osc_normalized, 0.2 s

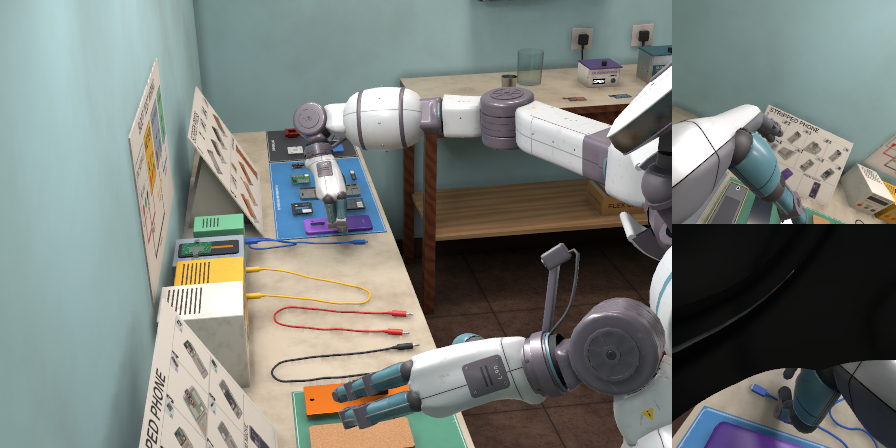R 745 -551 48, -17 -5 -98, -16 99 -2, 5, tips 24 40 134, 26 76 135, 9 54 93. L 531 411 321, 52 -63 -57, -77 -64 0, 119, tips 21 14 152, 30 -130 154, 6 -130 154. Base. Camera 466 1207 891, 15 -89 -42, -99 -15 -3

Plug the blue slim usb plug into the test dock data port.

[-0.046, -0.029, -0.107, -0.103, -0.029, -0.095, 0.91, 0.000, 0.000, 0.000, 0.000, 0.000, 0.000, 0.000, 0.000, 0.000, 0.000, 0.000, 0.000, 0.000, 0.000, 0.000, -1.00, 0.000, 0.000, 0.000, 0.000, 0.000, 0.000, 0.000, 0.000, 0.000, 0.000, 0.000, 0.000]
